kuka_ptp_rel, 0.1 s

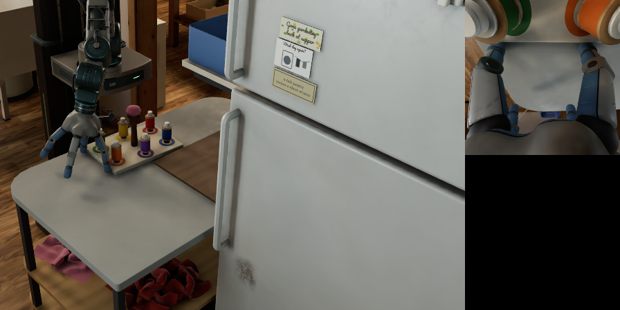R joints 23 13 31 100 16 39 -1, 527 -391 36, 0 -26 -96, 69 -70 19, 160, tips 0 -96 157, 94 0 157, 0 94 158, -94 0 158. Torso joints 530. Camera 1808 -1103 988, -57 62 -54, 70 71 7

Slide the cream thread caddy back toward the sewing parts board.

PTP_REL {A1 -0.94, A2 0.10, A3 -1.23, A4 1.98, A5 0.03, A6 -0.58, A7 0.96}
